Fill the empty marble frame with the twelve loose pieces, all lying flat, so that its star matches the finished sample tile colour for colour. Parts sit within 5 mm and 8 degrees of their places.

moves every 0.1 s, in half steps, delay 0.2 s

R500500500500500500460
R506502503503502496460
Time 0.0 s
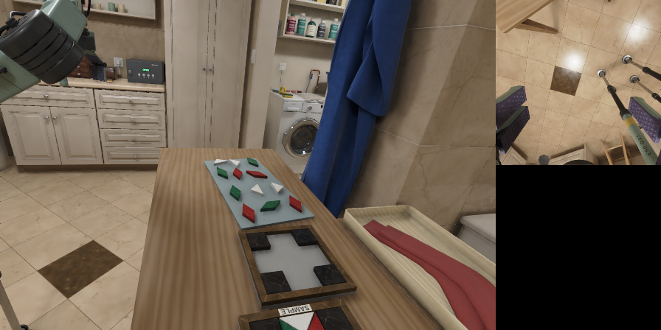C524 R376535457497600504474503404120e408509377

R515504509505504493460
R532512517510508487460
R552524529517512483460
R565534535519512481460
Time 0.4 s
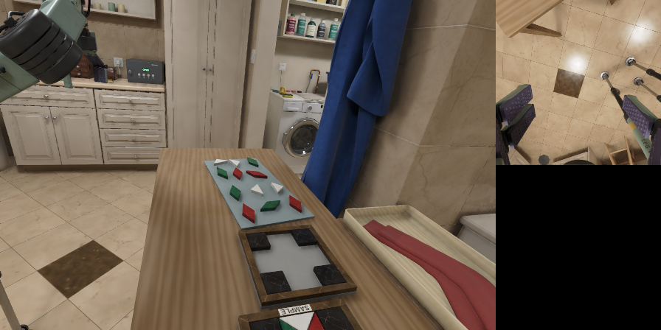C524 R378536459501600507472507404105e408509377

R571540538520514479460
R571544538522514479464
R571548538522512479500
R571550538522512479500
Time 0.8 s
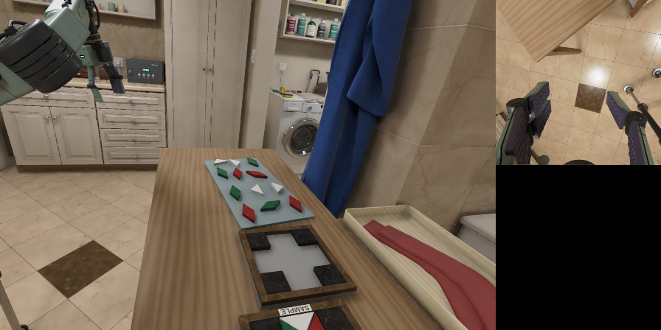C524 R392543466517597519465524410069e409512373

R571552538524514480500e505530481
R569554538523512482500e505530483
R569556538525512482500
R569558538525512482500
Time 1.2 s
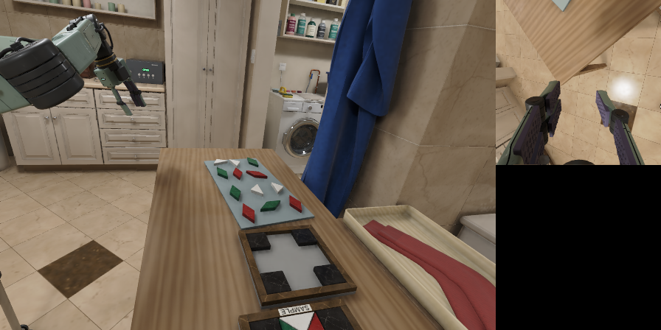C524 R406553474531590530461541417046e411519370

R571562538525510482500
R563558535525510482500
R554548529527510482500e507554495
R541536523523508485500e505542493
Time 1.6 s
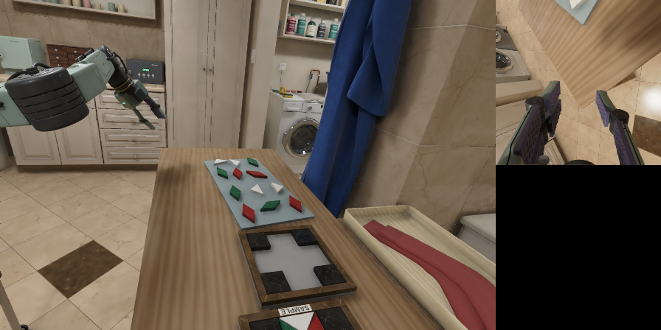C524 R421566482545579542462560429046e413529368

R526524514516506488500e503532496
R513514508509504493500e502522498
Re500506498
hold
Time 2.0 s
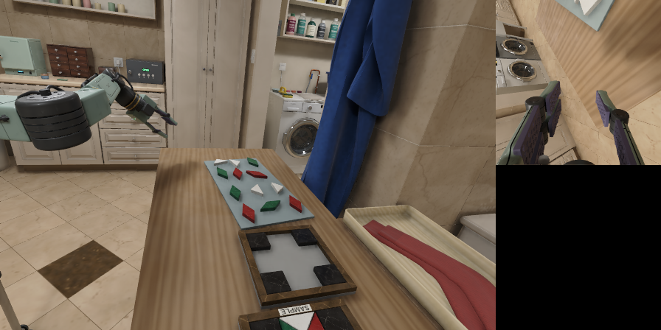C524 R431575487556565551465574443046e414538368

hold
hold
B503499500
B512496500
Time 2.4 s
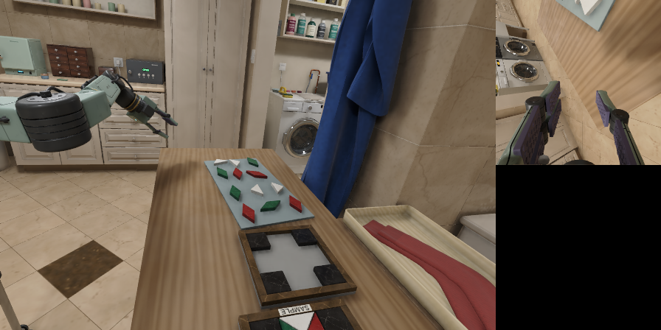C524 R431575487557565551465575444046e414539367

B525492500
B537488500
B547484500
B554482501
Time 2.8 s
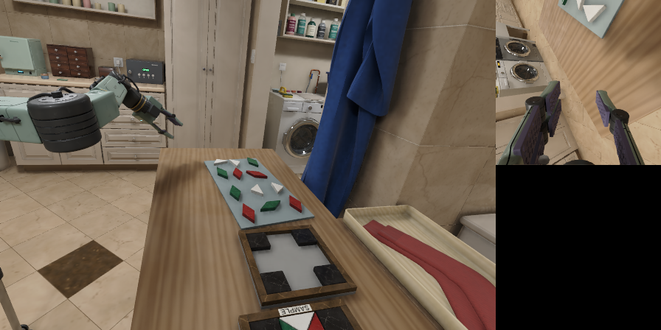C524 R438574487557565551465575444046e420539367

B558481501
B561480500
B559480500
B555481500
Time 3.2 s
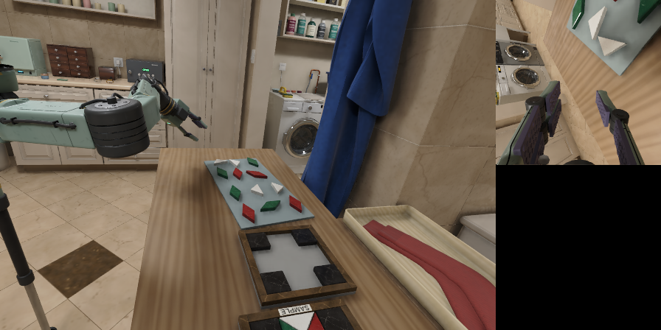C524 R463574487557565551465575443046e443539367

B549483501
B539487500
B529491500
B517495500
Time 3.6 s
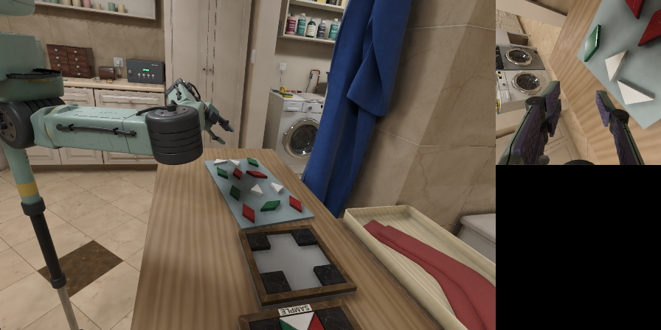C524 R488575486556565551465575443046e469539366

hold
hold
R502498500495500505500 B500500500
R512504502488500512500
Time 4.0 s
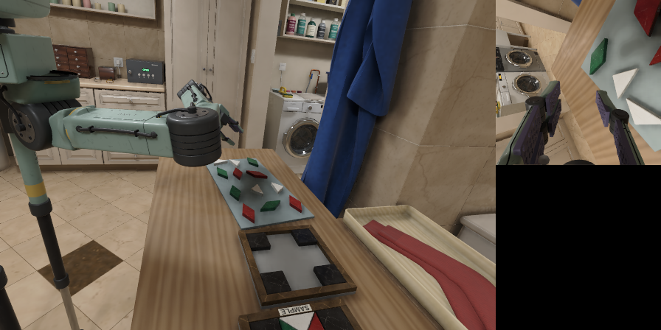C524 R494575486556565551465575443046e478539366

R525512506480500521500
R531514507477500527500
R535518508475500528500
R539526509473500530500e510488552
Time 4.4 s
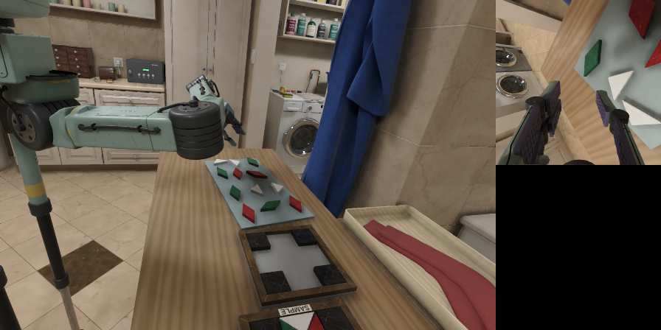C524 R497576486550574545459567438046e479537369

R539530509473500530500e509488558
R537532508473500528500
R537534508475502528500
R537538508475502528500
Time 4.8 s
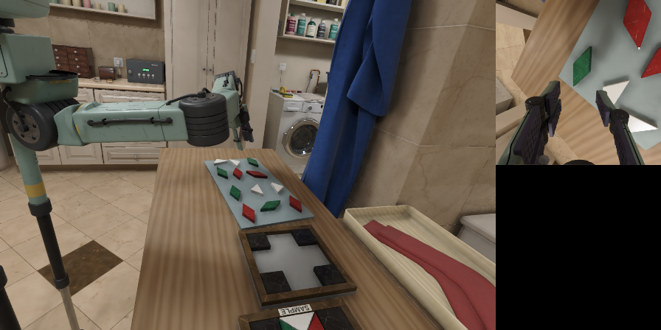C524 R506582488529592527446539426046e481535380

R533536508473500528500
R525532506473500526500
R518522503481500519500
R512514500488500512500
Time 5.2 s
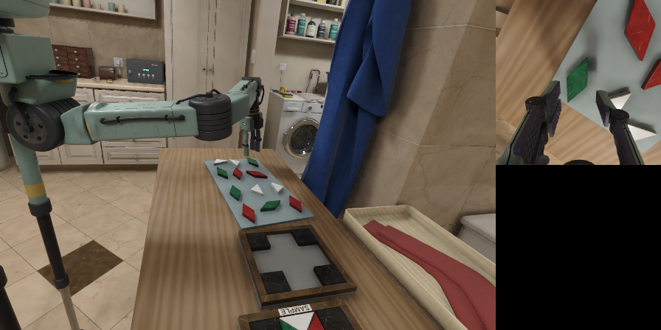C524 R513589490511599510440515421046e482537397

hold
hold
R500500500
hold
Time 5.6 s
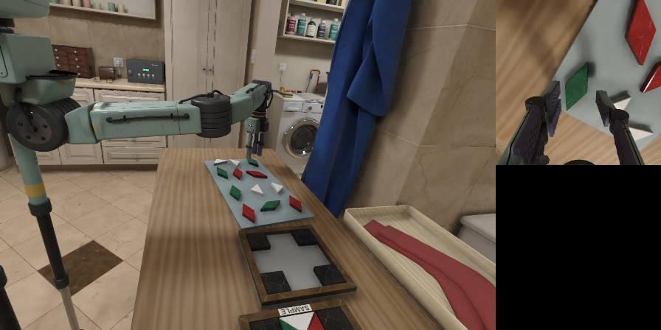C524 R516592490500600500440500420046e481539407

R502502500
R502510500
R502520502500498500500
R502524502
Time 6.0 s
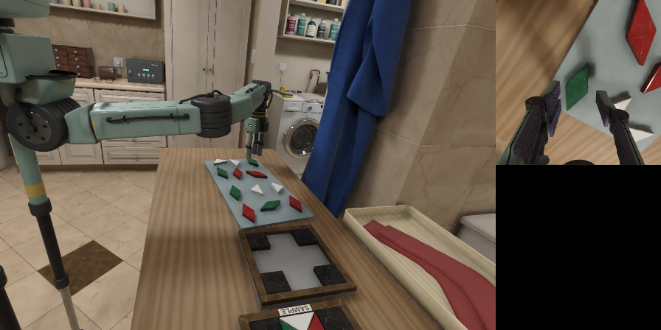C524 R516592490500600500439500420046e481539407

R502524502
R502518500e501502504
R500512500
hold
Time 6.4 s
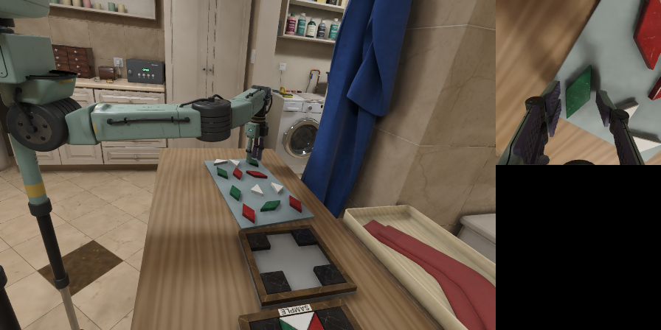C524 R516598491500600500440500420046e481541407

hold
hold
R500500500500500500480
hold
hold
